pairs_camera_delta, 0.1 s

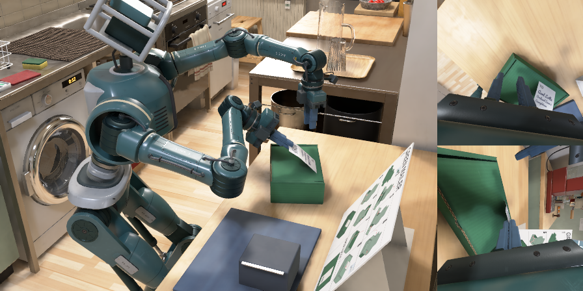R 210 -4 1538, 84 51 20, 54 -72 -44, 0. L 295 -74 1648, 3 88 47, 29 44 -85, 28. Base. Camera 1682, -2 -88 -47

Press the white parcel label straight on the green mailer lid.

R: position x=-9 y=+18 z=+10 rotation rx=+0.1 ry=+0.0 rz=-0.2 grip=+1 | L: position x=-5 y=+28 z=-27 rotation rx=+0.4 ry=+6.2 rz=+3.5 | base forward=+0 left=+0 turn_left=+0.0
